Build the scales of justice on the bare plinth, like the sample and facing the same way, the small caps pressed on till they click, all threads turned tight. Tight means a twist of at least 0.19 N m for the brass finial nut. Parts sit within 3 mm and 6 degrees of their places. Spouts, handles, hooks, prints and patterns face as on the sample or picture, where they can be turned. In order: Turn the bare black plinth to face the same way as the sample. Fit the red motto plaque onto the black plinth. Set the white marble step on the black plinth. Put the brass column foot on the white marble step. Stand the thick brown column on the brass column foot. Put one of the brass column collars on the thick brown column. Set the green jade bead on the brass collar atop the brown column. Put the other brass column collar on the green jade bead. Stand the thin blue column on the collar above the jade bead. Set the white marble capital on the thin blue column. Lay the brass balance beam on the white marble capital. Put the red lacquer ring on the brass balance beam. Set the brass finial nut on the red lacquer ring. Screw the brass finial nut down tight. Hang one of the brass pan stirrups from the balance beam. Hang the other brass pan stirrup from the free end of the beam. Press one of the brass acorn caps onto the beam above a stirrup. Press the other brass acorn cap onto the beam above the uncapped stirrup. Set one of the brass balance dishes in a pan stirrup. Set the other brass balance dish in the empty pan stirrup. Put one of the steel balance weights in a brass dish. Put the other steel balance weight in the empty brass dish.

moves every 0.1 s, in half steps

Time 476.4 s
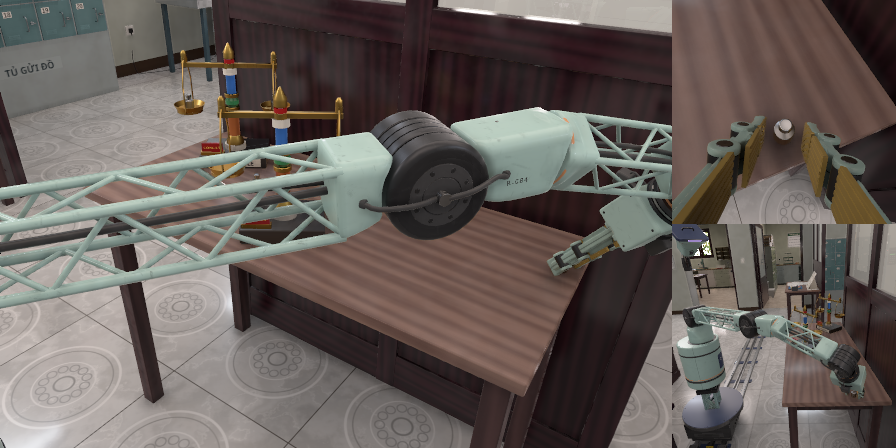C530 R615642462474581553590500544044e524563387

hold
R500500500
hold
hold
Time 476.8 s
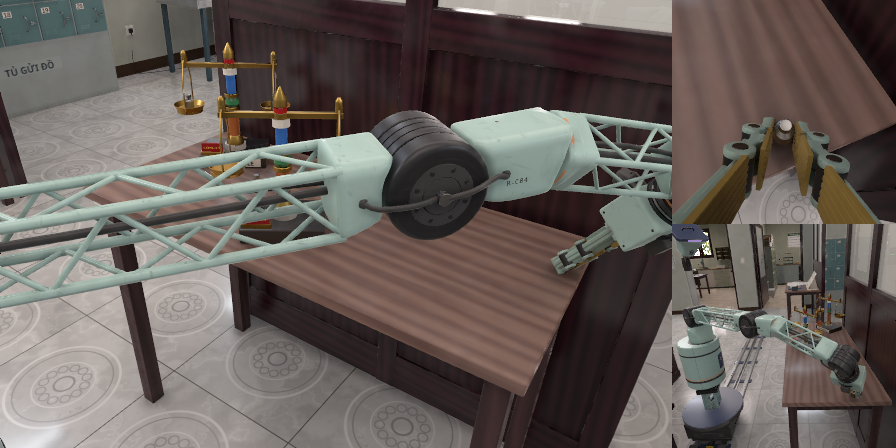C530 R615642462474581553590500544023e524563387

hold
hold
R500500500500500500495
hold
hold
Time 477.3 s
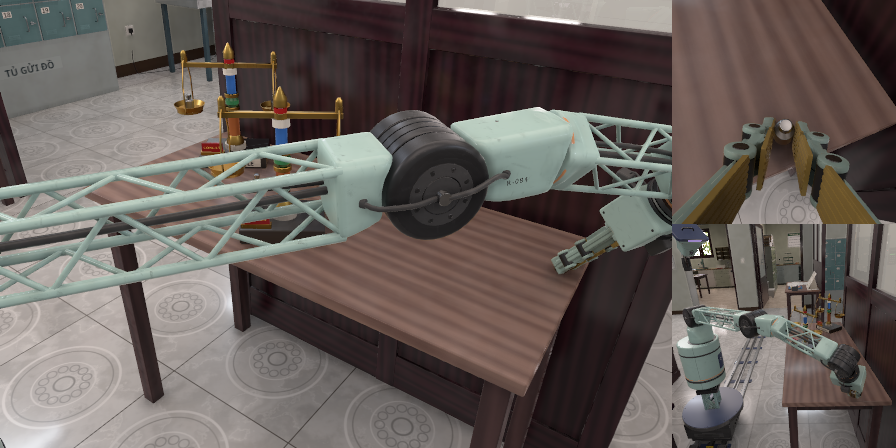C530 R615642462474581553590500544023e524563387

hold
hold
R496482502
R491464504500498500500
R471446513499490498500
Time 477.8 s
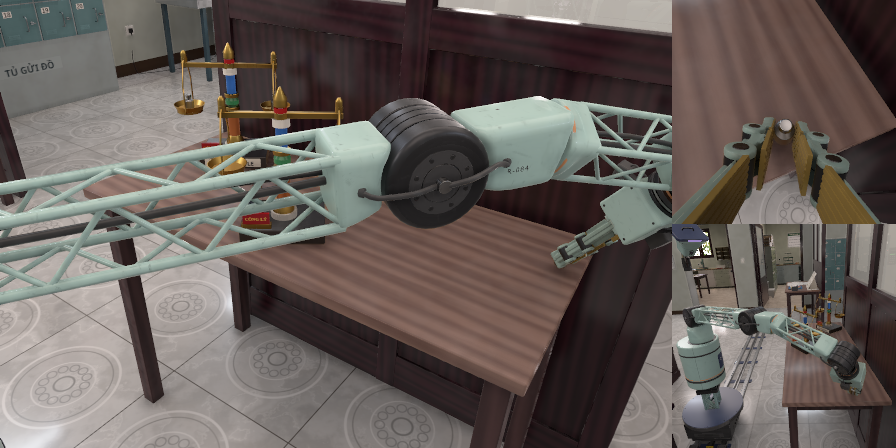C530 R614637463474581553589500545023e523559387

R446444525500480500500
R422446536498472501500
R409452541498466501500
R399456543496464502500
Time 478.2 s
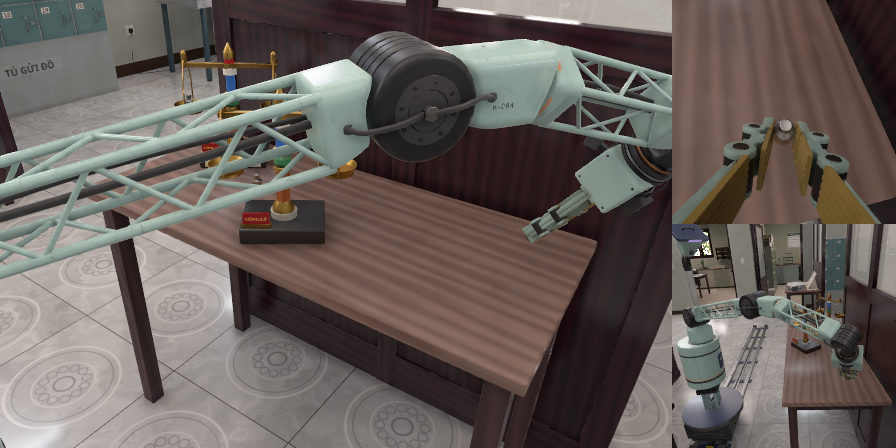C530 R598627471464581547578498562023e518542393

R399456543496464502500
R401458544498462501500
R403458544499462503500
R403458544499464503500
